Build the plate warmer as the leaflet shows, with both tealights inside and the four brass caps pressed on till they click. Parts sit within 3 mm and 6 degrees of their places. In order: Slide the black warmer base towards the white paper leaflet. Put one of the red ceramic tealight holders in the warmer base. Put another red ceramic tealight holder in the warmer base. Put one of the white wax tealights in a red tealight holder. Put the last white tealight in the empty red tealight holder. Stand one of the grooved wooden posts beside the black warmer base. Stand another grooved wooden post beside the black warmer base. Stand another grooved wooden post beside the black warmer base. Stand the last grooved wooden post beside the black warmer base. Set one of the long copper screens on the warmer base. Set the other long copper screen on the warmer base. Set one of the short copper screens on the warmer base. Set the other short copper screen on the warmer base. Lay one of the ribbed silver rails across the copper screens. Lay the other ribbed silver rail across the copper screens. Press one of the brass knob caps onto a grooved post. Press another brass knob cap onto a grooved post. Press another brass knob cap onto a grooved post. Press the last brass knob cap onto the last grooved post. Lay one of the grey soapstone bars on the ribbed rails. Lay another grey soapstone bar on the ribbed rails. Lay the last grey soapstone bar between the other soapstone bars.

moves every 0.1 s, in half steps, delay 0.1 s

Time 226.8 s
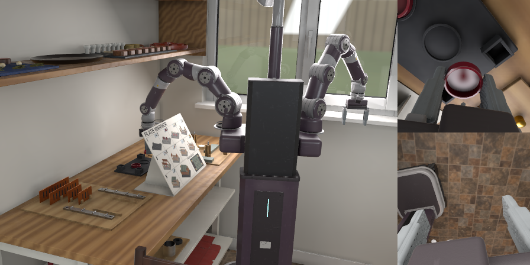C515 R700624765499600500599501489094e659521733 L436665764501600500476500597046e475554747

L488524467
L496516488
hold
hold
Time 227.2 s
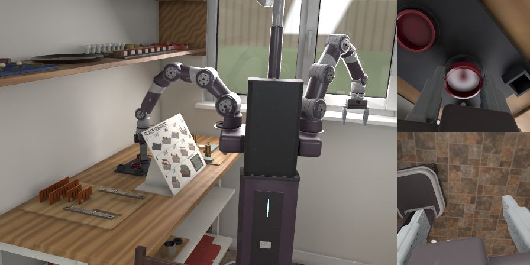C515 R700624765499600500599501489094e659521733 L432670756500600499477501597046e472558743

hold
hold
hold
L502502499
L503506498
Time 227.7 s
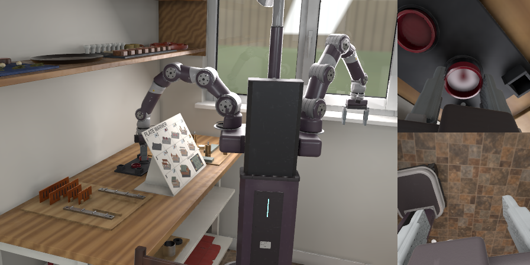C515 R700624765499600500599501489094e659521733 L432670756500600499477501597046e472558743

L504508499
L503508500503500500500
L502510499
L500510497
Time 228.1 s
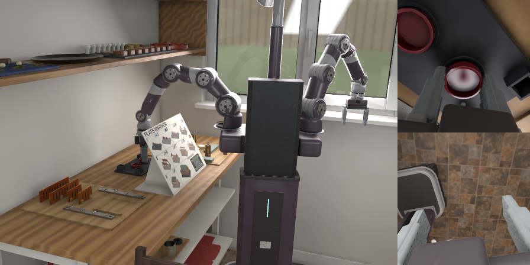C515 R700624765499600500599501489094e659521733 L433672756500600500477500597046e471559743

L502508499
hold
hold
L500498500
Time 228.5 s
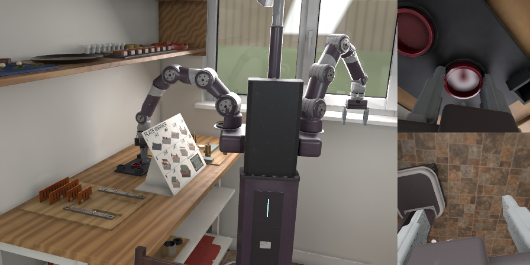C515 R700624765499600500599501489094e659521733 L433674756500600500477500597046e471560743

hold
L502500499500500500511
hold
hold
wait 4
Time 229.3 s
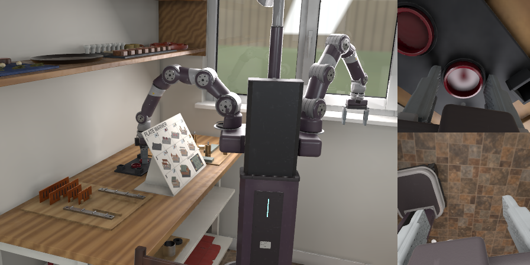C515 R700624765499600500599501489094e659521733 L433674756500600500477500597057e471560743

hold
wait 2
L500480500
L504462505
L514450522500502500500
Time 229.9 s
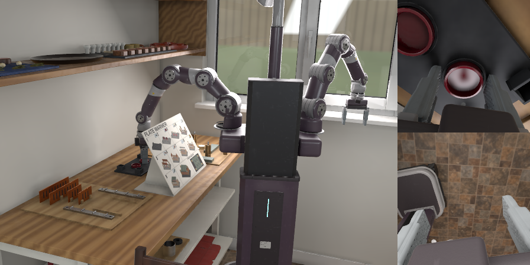C515 R700624765499600500599501489094e659521733 L433673756500600500477500597057e471559742

L529450543
L543456565500504500500
L558464581
L567472587499506498500
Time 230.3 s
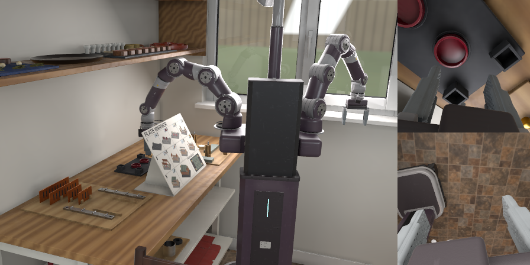C515 R700624765499600500599501489094e659521733 L438663765500600500479500598057e477551747

L570478588
L574480587502506499500
L578480584502506499500
L581482582502506499500
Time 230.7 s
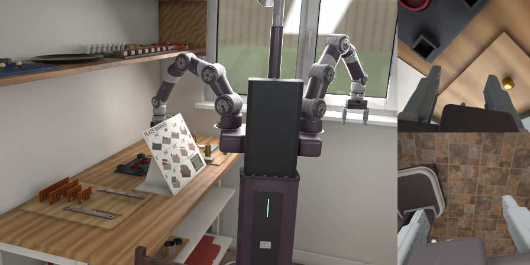C515 R701624765499600499599501489094e659521733 L452658783500600499482500598057e487547757

L581482579502506499497
L586482576502506499500
L588482572502506499500
L591482569502506499500
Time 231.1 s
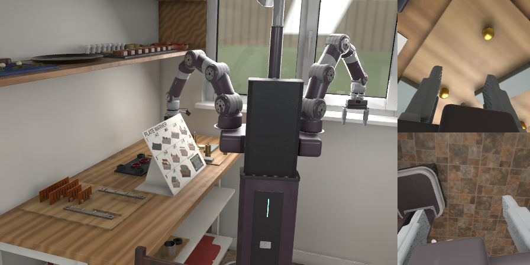C515 R701624765499600499599501489094e659521733 L467655798499600499486500599054e498544766

L593482565
L595484564502504499500
L596488558500506497500
L591502552500506497500
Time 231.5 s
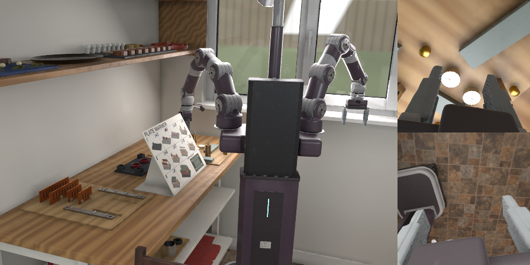C515 R701624765499600499599501489094e659521733 L486651812499600500489500599054e509542773

L582520544502504499500
L560540530502504499500
L536550518
L516544508
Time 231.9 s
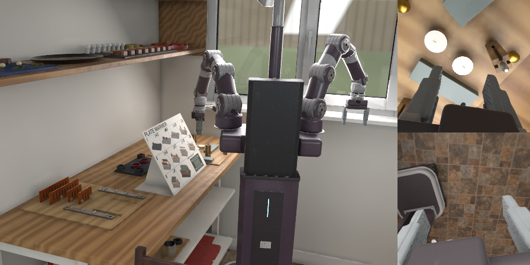C515 R701624765499600500599501489094e659521733 L505655823499600499493501600054e518546779

L506528501
L500514497
hold
hold
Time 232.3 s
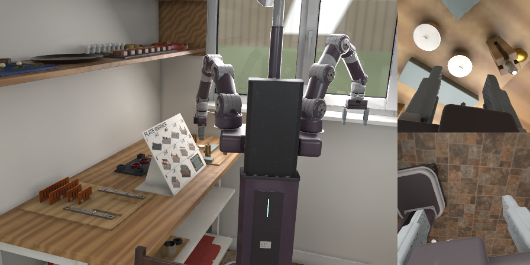C515 R701624765499600500599501489094e659521733 L507661825500600500494500600054e519550782

hold
L504514495
L506530491
L506542491
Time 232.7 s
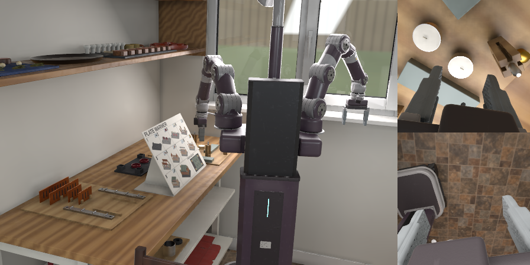C515 R701624765499600500599501489094e659521733 L508663824500600500494500600054e519551783

L502542493
L501538494
L499528498
L500516497
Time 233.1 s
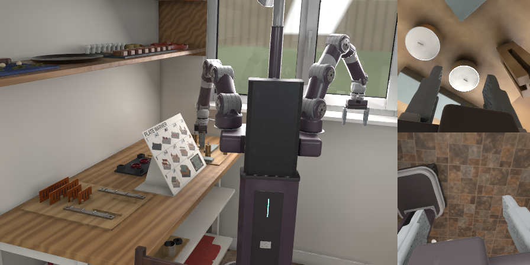C515 R701624765499600500599501489094e659521733 L508672823500600500494500600054e518557785

hold
hold
hold
L499498498500500500476
hold
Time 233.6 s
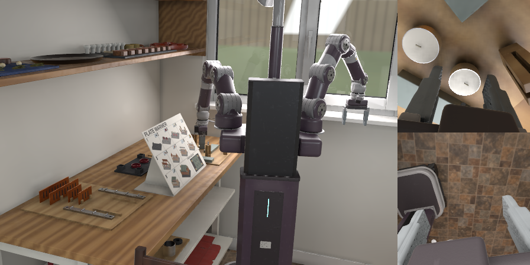C515 R701624765499600500599501489094e659521733 L509674823500600500494500600054e518559786

hold
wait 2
L500498500500500500492
hold
hold
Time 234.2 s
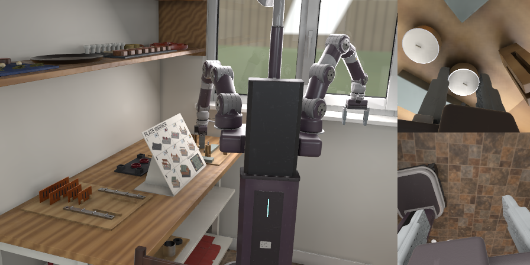C515 R701624765499600500599501489094e659521733 L508674823500600500494500600037e518559786

hold
L499478498
L499454498
L496428498
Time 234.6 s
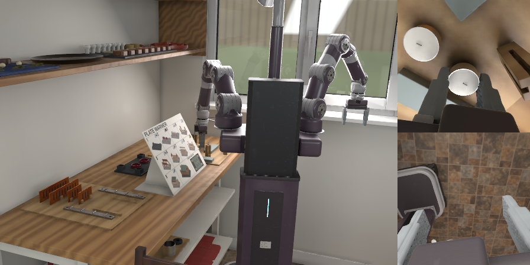C515 R701624765499600499599501489094e659521733 L508671823499600500494500600036e518558786

L492414496
L477416489499498498500
L458432481
L431454471499496498500
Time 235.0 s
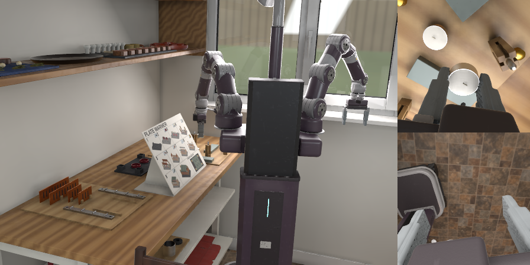C515 R701624765499600499599501489094e659521733 L505655822500600500493500600036e518546779

L411474461498494501500
L403492453498494501500
L401502447498494501500
L401510441500494500500
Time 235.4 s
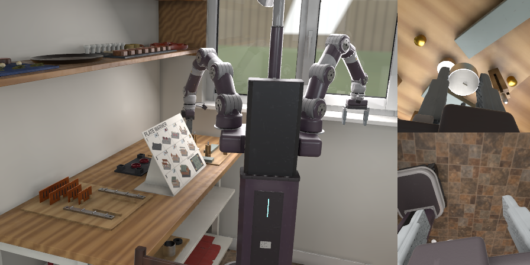C515 R701624765499600500599501489094e659521733 L487650814501600500490500599036e510542773

L405512439500494503500
L408514434500494503500
L410514430498494501500
L414514424498494501500
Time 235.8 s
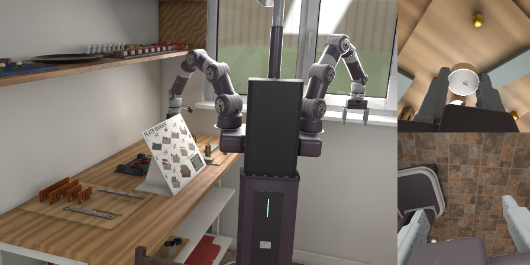C515 R701624765499600500599501489094e659521733 L468653801500600500485500599036e499544767

L418514419498494501500
L424514417500494503500
L426514413500494503500
L430514410498494501500
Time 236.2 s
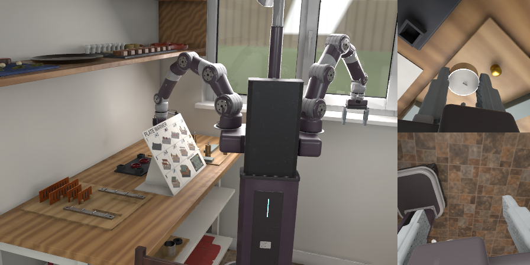C515 R701624765499600500599501489094e659521733 L451656785500600501481500598036e488546758

L435514406500494500500
L438514404498494501500
L443514400498494501500
L449514398498494501500
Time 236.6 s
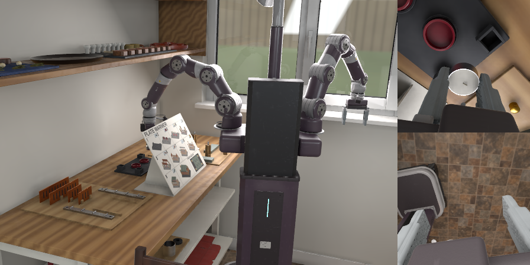C515 R700624765499600500599501489094e659521733 L439658769500600501477499597036e479549748

L454514397498494501500
L459518401498494501500
L465522409
L476524431498496501500
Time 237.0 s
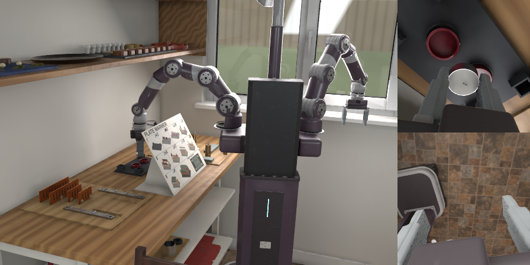C515 R700624765499600500599501489094e659521733 L428662746500600501473499596036e473552736

L487524455
L494516479
hold
hold
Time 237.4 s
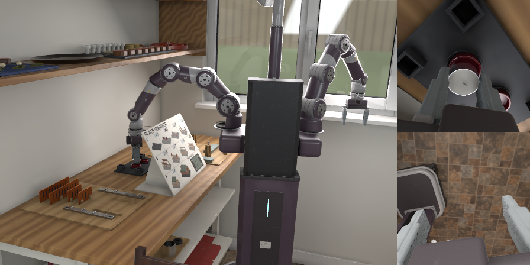C515 R700623765499600500599501489094e659521733 L425667737500600500472500596036e469556731

hold
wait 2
L502500499
L501506502
L502510503
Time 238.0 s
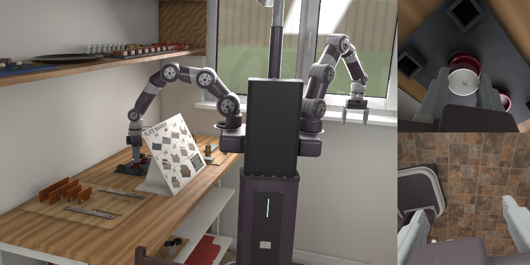C515 R700624765499600500599501489094e659521733 L425667737500600500472500596036e469557731

L502510503501500502500
L501508502
L502508499
L502510499
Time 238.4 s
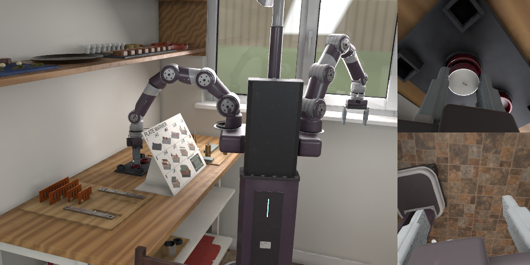C515 R700624765499600500599501489094e659521733 L425669738499600500472500596036e469558731

L502510499
L500510500
L500506500
hold
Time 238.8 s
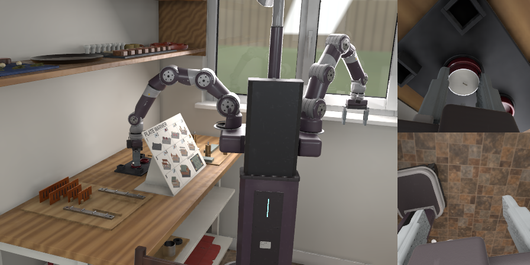C515 R700624765499600500599501489094e659521733 L425672738500600500472500596036e468560731

L502498499
hold
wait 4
L500498500500500500512
hold
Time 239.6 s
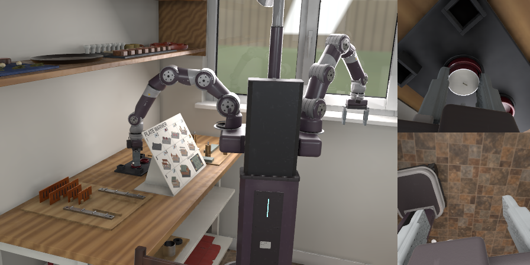C515 R700624765499600500599501489094e659521733 L425672738499600500472499596036e468560731

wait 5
L503498500
hold
hold
hold
L503484500
